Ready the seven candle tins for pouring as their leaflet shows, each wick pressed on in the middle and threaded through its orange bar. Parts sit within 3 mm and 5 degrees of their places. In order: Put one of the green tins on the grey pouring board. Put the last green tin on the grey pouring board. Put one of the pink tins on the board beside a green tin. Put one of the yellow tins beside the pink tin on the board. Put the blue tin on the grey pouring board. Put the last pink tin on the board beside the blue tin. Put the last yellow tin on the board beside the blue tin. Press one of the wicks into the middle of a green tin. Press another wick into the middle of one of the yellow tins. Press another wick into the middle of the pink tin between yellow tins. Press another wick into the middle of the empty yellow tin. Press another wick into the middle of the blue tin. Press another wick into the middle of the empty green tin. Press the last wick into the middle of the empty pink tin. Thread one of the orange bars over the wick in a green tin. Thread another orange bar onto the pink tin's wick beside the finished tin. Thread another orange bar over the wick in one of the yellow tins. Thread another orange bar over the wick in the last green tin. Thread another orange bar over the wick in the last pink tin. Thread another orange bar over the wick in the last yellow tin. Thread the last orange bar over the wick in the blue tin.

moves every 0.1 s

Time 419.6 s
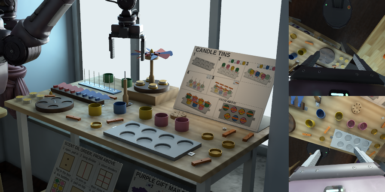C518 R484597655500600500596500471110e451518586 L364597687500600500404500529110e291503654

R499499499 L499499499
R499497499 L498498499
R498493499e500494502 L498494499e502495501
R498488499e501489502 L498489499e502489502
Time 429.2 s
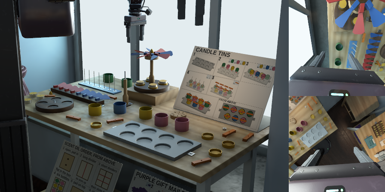C518 R533547556500600500532500405110e457469542 L486608798499600500433499426076e423513766

L477514535501484500500
L476516534501487499500
L472520533501493499500e497519502
L468524531500498500500
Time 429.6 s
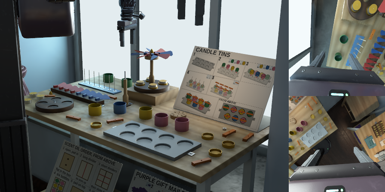C518 R533547556500600500532500405110e457469542 L476615812500600500445500416076e421519767

L467529526
L467531521
L466534516
L467536511
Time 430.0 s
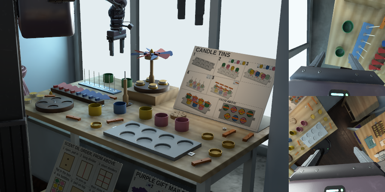C518 R533547557500600500532500405110e457469542 L459632822499600500445499416076e418527768

L469535505
L472532502
L479525500
L486516499
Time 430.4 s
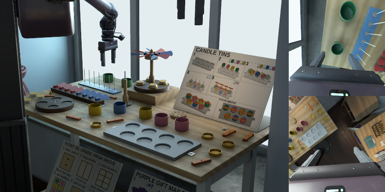C518 R532547557500600500532500405110e457469543 L449645824500600500445500416076e415534768

L493507498
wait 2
L499499499
hold
L499500499
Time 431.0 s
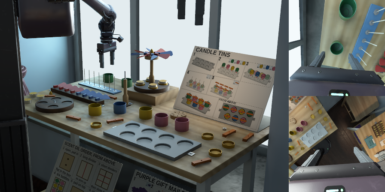C518 R532547556500600500532500405110e457469543 L448646824500600500445500416076e414535768

L500507498
L501515498
L502521498
L502525498501500499500
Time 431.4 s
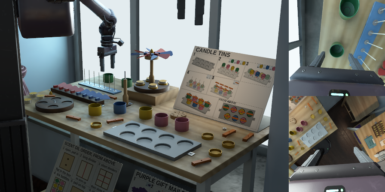C518 R532547556500600500532500405110e457469543 L448652823499600500445499416076e418540767

L501525498
L499522499
L499516499
L499509498
